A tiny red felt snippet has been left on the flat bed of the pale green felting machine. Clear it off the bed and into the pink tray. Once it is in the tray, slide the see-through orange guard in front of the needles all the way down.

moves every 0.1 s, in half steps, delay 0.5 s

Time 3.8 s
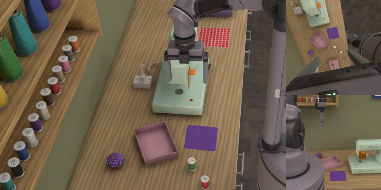C544 R506777551500600500598500481110e571679516

hold
R504518514502496499500
R509546533506492500460
R513568550511488501460
R515580558513486503460
R515584562515486502462
R513582565515486502500
R513582565515486502500
R513584565517484502500
R511582565517484502500
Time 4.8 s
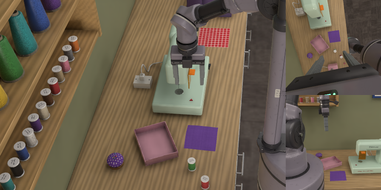C544 R509790560499600506599501489056e568682520

R507580566516484504500
R505582567516486504500
R505582567517486502500
R502580568517484502500
R500578570516484504500
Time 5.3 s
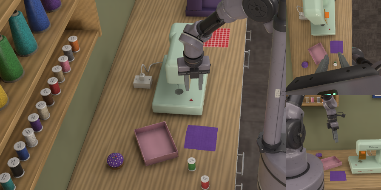C544 R512813578497598518600502503037e560690531

R499576573516484504500
R493576574517484502500
R487574574517486502500
R481570575516486504500
R481558569513488503500
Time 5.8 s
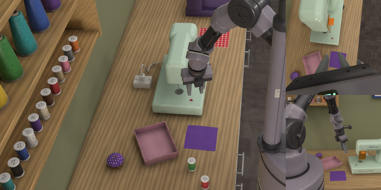C544 R514836596493595530598502518037e553705545

R483542554509492502500
R486522535507496502500
R491508519
hold
hold
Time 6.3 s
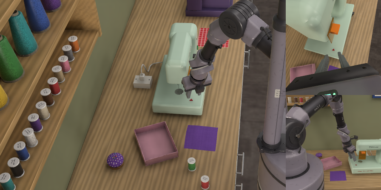C544 R512854613488591539595500530037e549722556

hold
hold
R498502501
R497518503
R496536507
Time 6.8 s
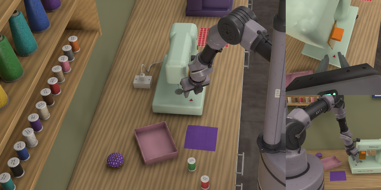C544 R510859619486590541595500532037e548730559

R496538509
R498532507
R497518503
R497508503
hold
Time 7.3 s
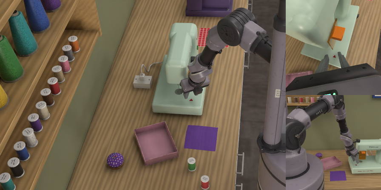C544 R510862619486590542595500532037e548732560

hold
hold
R500502500500500500464
hold
hold
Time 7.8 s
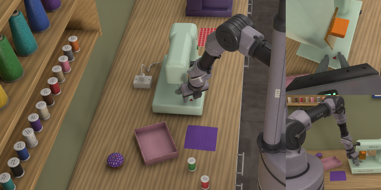C544 R509868621486590542595500532037e547739561

hold
hold
hold
R500500500
R501490498
R503478495
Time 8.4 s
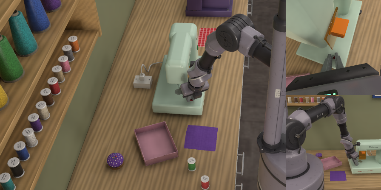C544 R509868620486590542595500532012e547738561

R506462484
R508456477
R507472481
R504490493
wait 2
R478500471
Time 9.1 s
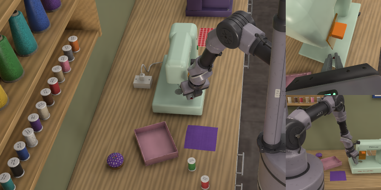C544 R510861618485590542595500533012e548731559

R455500442
R441502425
R433504419
R431506419
R427508422
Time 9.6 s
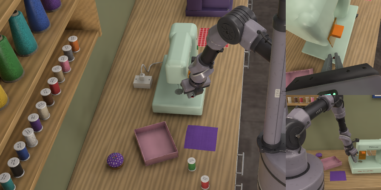C544 R510859617486590542595500532012e548729559

R426516424
R427524426
R426534433
R430548438
R443568451
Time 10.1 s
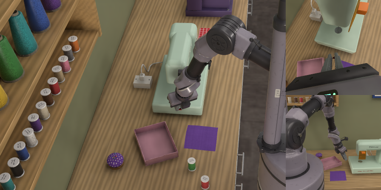C544 R494860598486590542595500532012e537730546

R458580468
R477564485
R491536498499498502518
R498514501
R501504502501500502500
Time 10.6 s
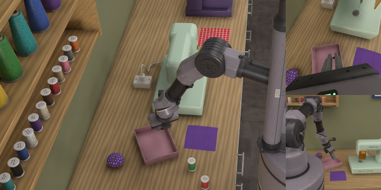C544 R475868579487590542595499532012e526741532

hold
R500500500
hold
hold
hold
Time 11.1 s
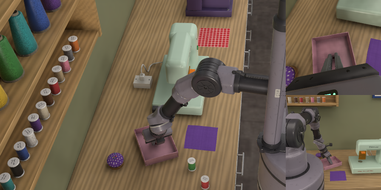C544 R469881574486590541595500532012e523756529

R505472505
R511442511500498500500
R526424520495492495500
R539422529489484490470
R550426539489480490500
R555430543489480490500
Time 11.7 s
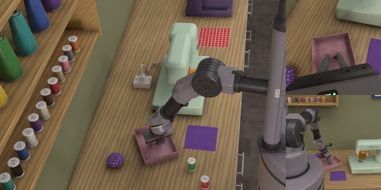C544 R469882574486590542595500532030e523756529

R558434547489480490500
R561440550489480490500
R562444554490480492500
R562446556490480494500
R563450558493480496500
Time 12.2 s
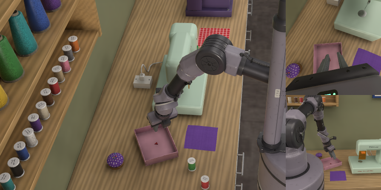C544 R478861582485593534590498544021e531731538

R562452562495480497500
R561456565496480499500
R559458567498480499500
R556462572498480501500
R553468575501480502500
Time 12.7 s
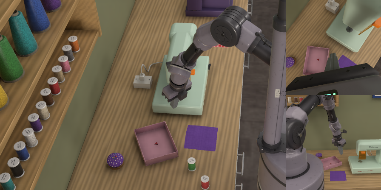C544 R495845595484596523579498561000e546717548

R547478583501482502500
R533488584501486502500
R510504568502492499500
R493516545502496499500
R489514522
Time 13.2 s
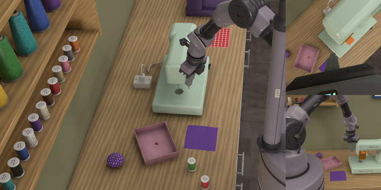C544 R511834613480596517566500575000e560711558

hold
R499500502
hold
hold
hold
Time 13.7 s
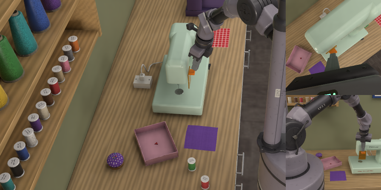C544 R516833631478596515559501581000e564720566

R500514500
R500528500
R501536502
R501534502
R502534499
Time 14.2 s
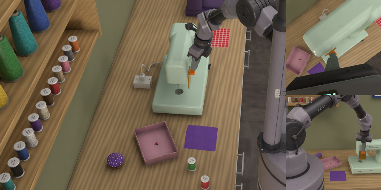C544 R515834631478596516559500581000e563720566

R500532500
R500528500
R500520500
R500516500
R500510500
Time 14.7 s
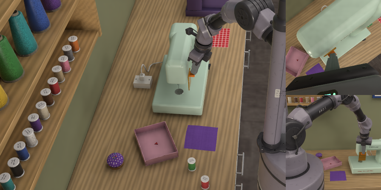C544 R515840631478596516559500581000e562725567

R500506500
hold
hold
R512482497
R526456495500502500540
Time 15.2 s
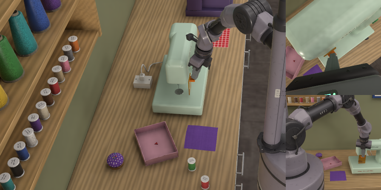C544 R515847631478596516559500581000e562729569

R538432494500502500540
R547420490500500500540
R553416490499498498540
R555418489498500499540
R551426490498500499540
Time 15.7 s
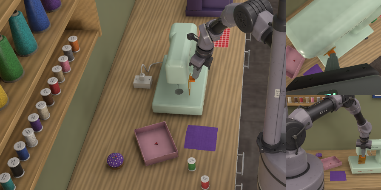C544 R517845631477596516559500581000e562728569

R545436490498500499540
R528462495498500499535
hold
R500500500
hold
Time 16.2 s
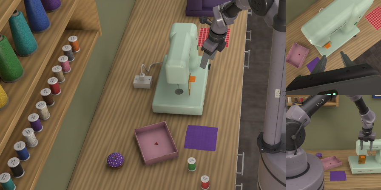C544 R531821628477596517559500581075e574705561

hold
hold
R500500500
hold
hold
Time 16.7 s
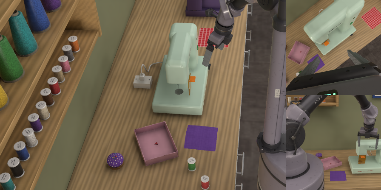C544 R535817628477596516559500581110e576702559

hold
hold
hold
hold
hold
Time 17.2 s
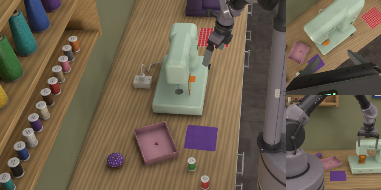C544 R535817627478596516559500581110e576702559

hold
hold
hold
hold
hold
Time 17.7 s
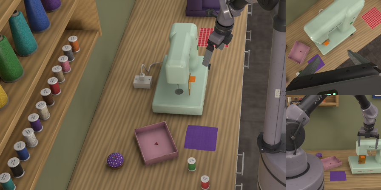C544 R535817627478596516559500581110e576702559

done
